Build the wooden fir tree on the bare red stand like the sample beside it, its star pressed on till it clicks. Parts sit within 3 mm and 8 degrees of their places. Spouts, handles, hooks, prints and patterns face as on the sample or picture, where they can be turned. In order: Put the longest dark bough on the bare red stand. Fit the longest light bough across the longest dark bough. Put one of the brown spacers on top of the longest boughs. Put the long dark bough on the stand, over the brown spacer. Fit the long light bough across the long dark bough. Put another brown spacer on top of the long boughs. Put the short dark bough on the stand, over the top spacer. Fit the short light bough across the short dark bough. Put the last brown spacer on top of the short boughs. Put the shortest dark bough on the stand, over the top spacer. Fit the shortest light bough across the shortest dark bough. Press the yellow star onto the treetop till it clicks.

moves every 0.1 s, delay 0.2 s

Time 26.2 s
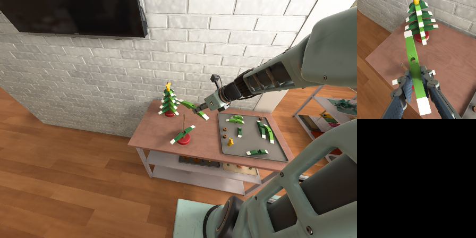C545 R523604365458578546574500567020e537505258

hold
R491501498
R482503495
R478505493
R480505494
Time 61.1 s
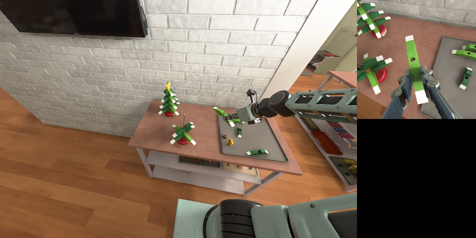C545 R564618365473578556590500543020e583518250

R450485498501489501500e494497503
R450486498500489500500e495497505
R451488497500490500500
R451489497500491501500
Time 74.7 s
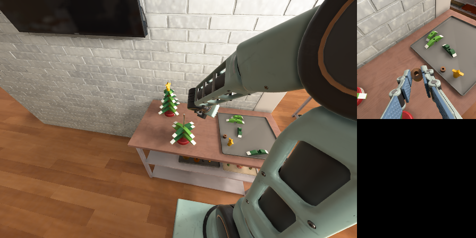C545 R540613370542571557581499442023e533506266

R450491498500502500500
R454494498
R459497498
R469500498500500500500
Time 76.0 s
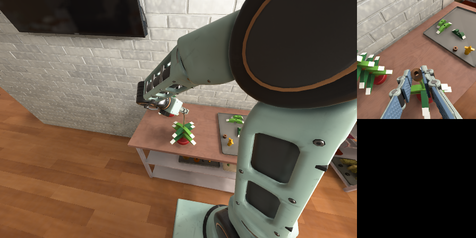C545 R504608368544571555579499439023e524509276

R500509500
R500505500
hold
hold
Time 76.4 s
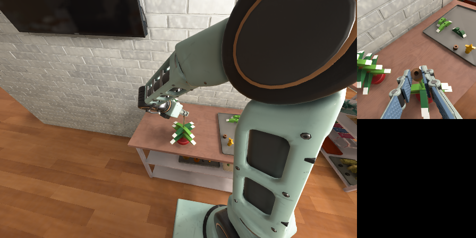C545 R504612367544571555579499439023e523510278

hold
R500505500
R500511500
R500518500
R500523500
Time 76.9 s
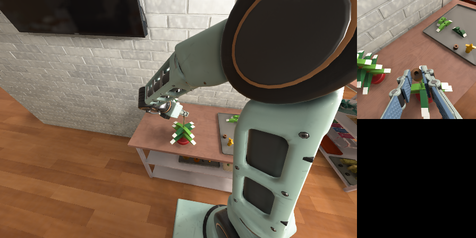C545 R504613367544571555579499438023e523510278

R500527500
R499529500
R499530500
R500528500
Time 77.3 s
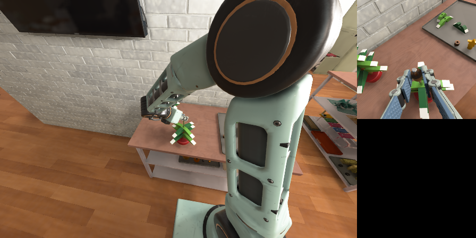C545 R504622367544571555579499438023e520513284

R500523500
R500518500
R500511500
R500507500
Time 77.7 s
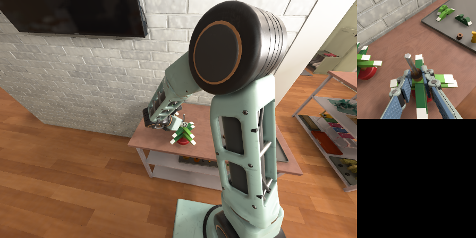C545 R504634367544571555579499438023e516517291

hold
hold
R500501500500500500518
hold
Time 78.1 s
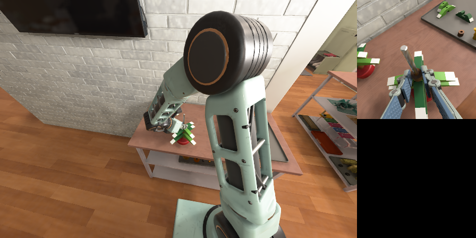C545 R504638367544571555579499438023e515519293

hold
hold
hold
hold
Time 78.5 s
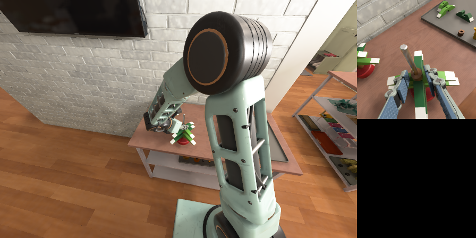C545 R504638367544571555579499438042e515519293

R496492494
R491483487
R487473477
R489467470
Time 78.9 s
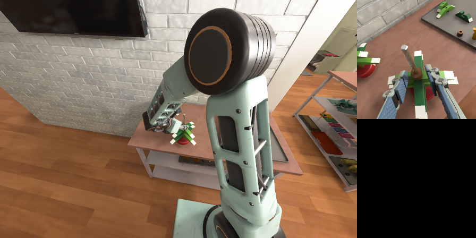C545 R503636366544571555579499439042e515518292

R505470467500501500500
R524477468499503499489
R541487473496506497500
R550497480493509494500
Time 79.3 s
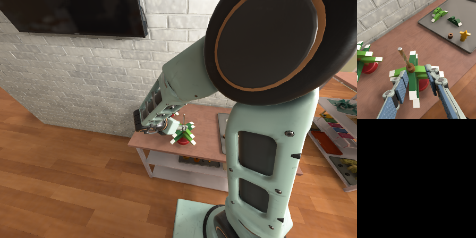C545 R502623353544571555579500438041e519511279

R553506487491512493500
R554510491491513494500
R554513494491513495500
R554514495492514496500
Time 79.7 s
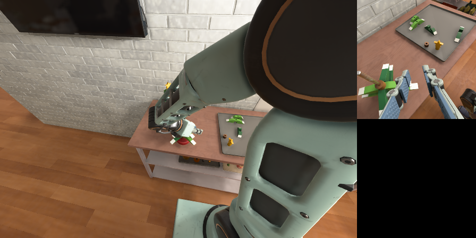C545 R523622345556572541569487429031e525508271

R553515497494514497500
R552516497496513498500
R553517498498513500500
R552517499500513501500
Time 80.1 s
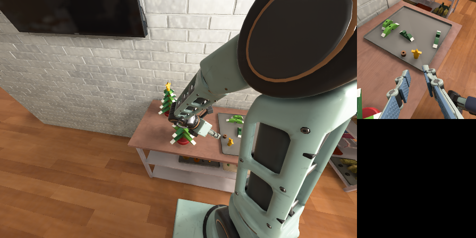C545 R547629343566572521552476418031e527510278

R551517499502513502500
R551518498504512503500
R551518499506512504500
R550519499508512504500
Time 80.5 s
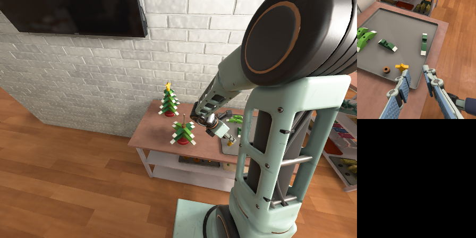C545 R569636343567574508536477409031e532512286

R550520499510513504500
R549520499510512503500
R547520499509509502500
R542519499508507502500
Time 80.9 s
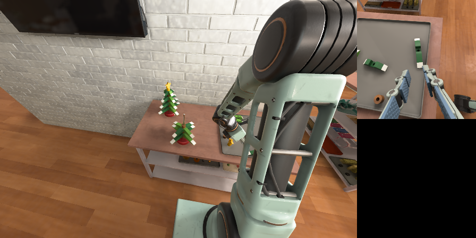C545 R591645342564577504519490402031e539515293

R533516499505504501500
R523512499
R511507500501500500500
hold
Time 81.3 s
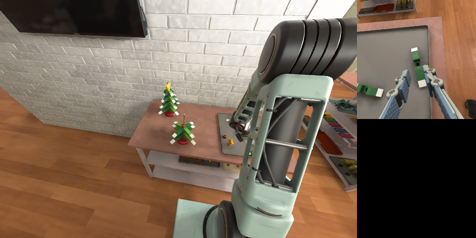C545 R608653342562578505510499400031e546520299

hold
hold
R500500500
R501502500
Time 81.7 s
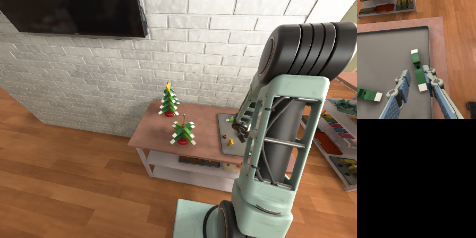C545 R610654342562578506509500400031e547521301

R504511500
R507520501
R509525501
R509524501
R507519501
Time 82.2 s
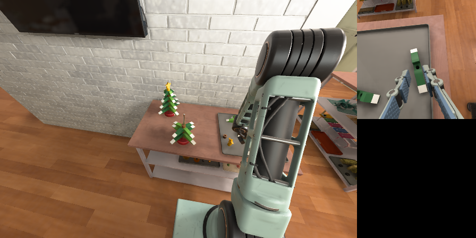C545 R611658342562578505509500400031e548524305

R504513500
R502507500
hold
hold
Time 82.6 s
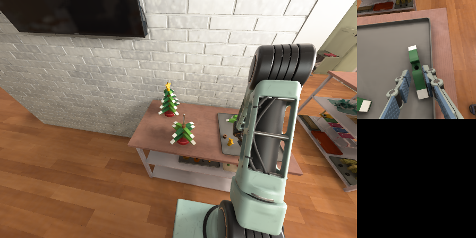C545 R614667342562578505509499400031e550531312

R500500500500500500469
hold
hold
hold
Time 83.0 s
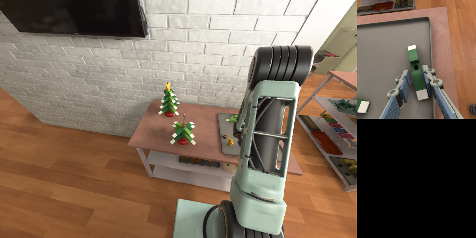C545 R615668342562578506509500400025e550531312

hold
hold
hold
hold
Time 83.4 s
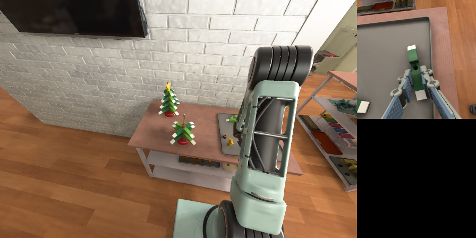C545 R615668342562578506509500400020e550531312

R500489501
R497477501
R485468503500499500500
R473465506500497500500
R464465507499495499500
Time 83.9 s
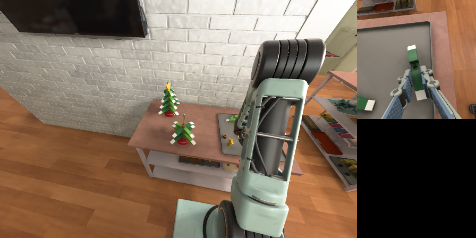C545 R613661342562578506510500400020e549528309

R459468508499493500500
R456470508500492500500
R455471509500491500500
R454472510500491500500
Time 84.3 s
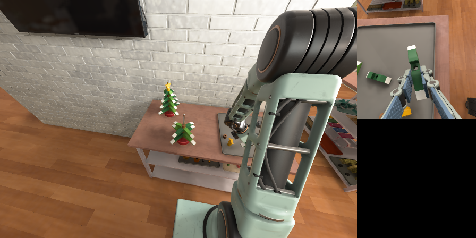C545 R597646346561578511519500402020e543517296

R454474510499492500500
R454475510500491500500
R453475510500491501500
R453476510500491501500
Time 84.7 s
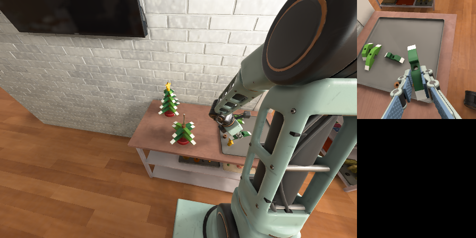C545 R577634350560578519532499405020e537511283

R452476511500491500500
R451477510500491500500
R451477510500491500500
R452479510500491500500
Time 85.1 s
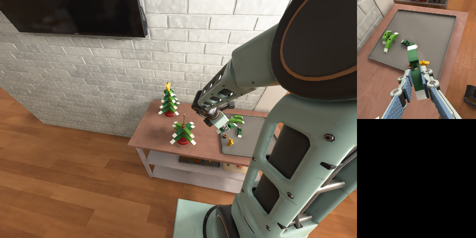C545 R557623354556578528544500410020e533508274

R452480511500491500500
R451480511500491500500
R450481511500491500500
R449483511500491500500
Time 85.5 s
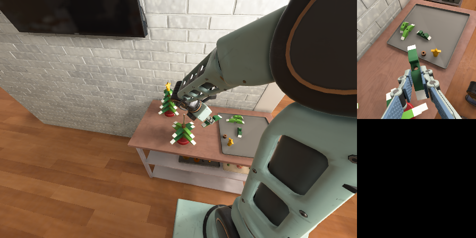C545 R535614358552578535556500417020e530507270

R450485511500492500500
R453489510500494501500
R459494509500496501500
R469498508500497500500
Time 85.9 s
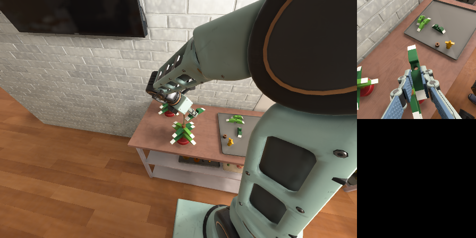C545 R513607363548578541566499425020e527508272

R479501505
R490502502
hold
hold
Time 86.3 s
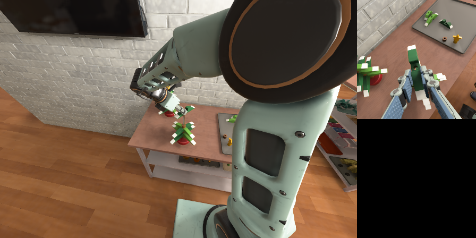C545 R501606365546578542568499427020e522510278

hold
hold
R500504500
R500509500
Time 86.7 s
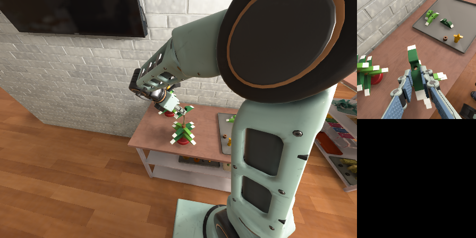C545 R501606365546578542568499427020e522510279

R500511501
R500509500
hold
R501502500
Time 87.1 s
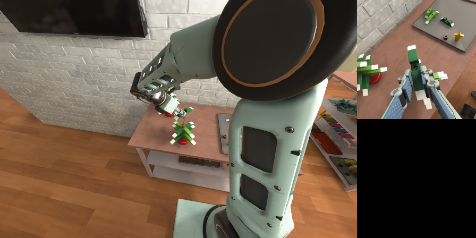C545 R501610365546578542568499427020e521511280

hold
hold
R500505500
R500512500
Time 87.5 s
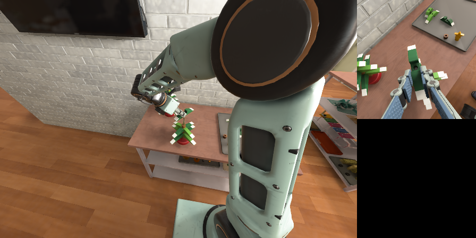C545 R501611365546578542568499427020e521511281

R500520500
R500525500
R500529500
R500530500
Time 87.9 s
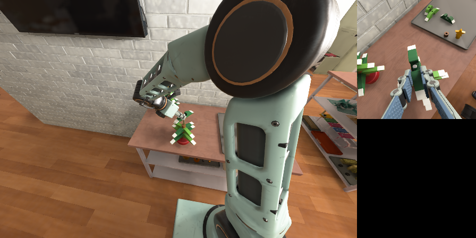C545 R501617365546578542568499427020e520512283

R500525500
R500520500
R500513500
R500507500
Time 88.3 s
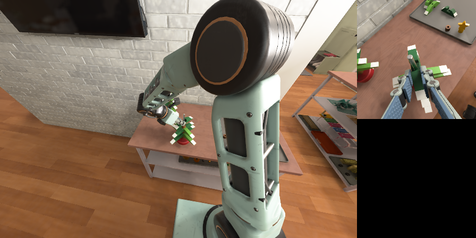C545 R501629365546578542568499427020e517516289

hold
hold
hold
R500500500500500500522
hold
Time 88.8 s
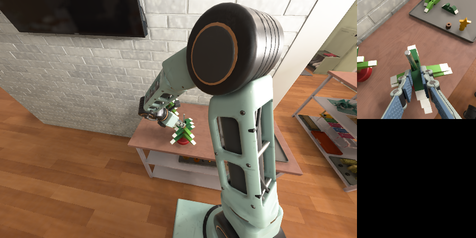C545 R501632365546578542568499427020e516517291

hold
hold
hold
hold
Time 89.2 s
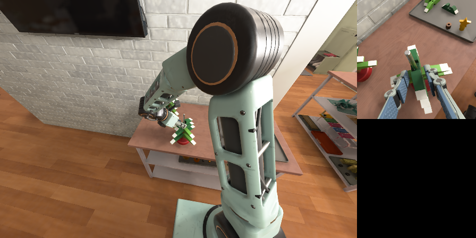C545 R501632365546578542568499427042e516517291

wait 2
R495493495
R489484489
R485473481
R488468476
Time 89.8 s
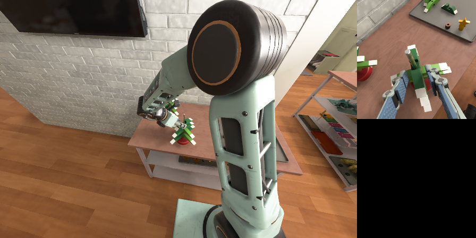C545 R500629364546578542568499427042e516517290

R507470476
R529479480500502500500
R545491490500505500500
R551502500499508500500
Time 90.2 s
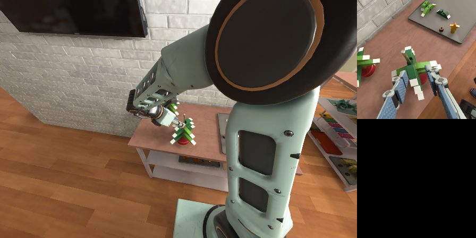C545 R500617354546578543568500427042e520511279

R551510509499511500500
R550512514500513500500
R548514518500514499500
R547515521500514499500
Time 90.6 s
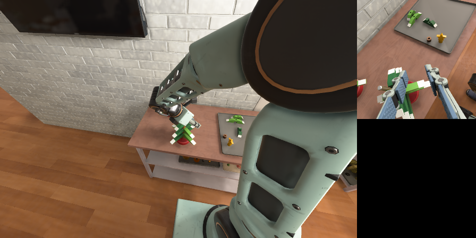C545 R521618355551578536558500419042e526508273

R545516524500514500500
R544516525500513500500
R541517527501513500500
R540518530501513499500
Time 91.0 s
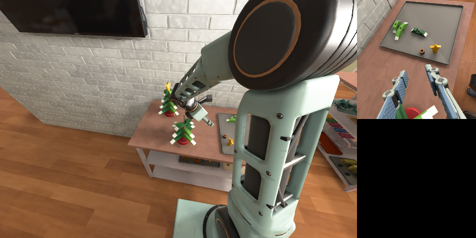C545 R541625365557579524540499408042e527512285

R539518532500513499500
R537518532500512500500
R537518533501513500500
R536518534501513500500
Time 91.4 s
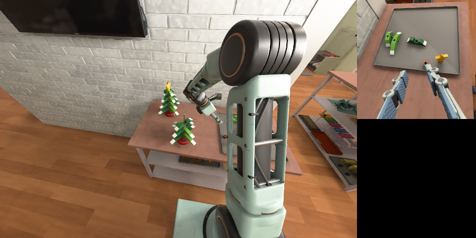C545 R559633378561578511520498402042e530521301

R535519535501512500500
R534519535501512499500
R534519536501512499500
R532520535501512500500
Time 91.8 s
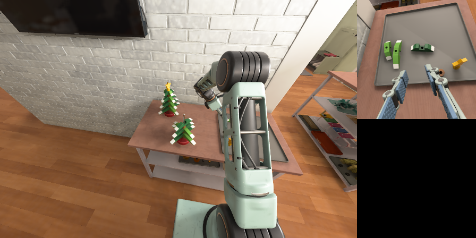C545 R574641393562578499500499400042e535535318

R532520533501510500500
R530519529501506500500
R524516522501503499500
R517512514
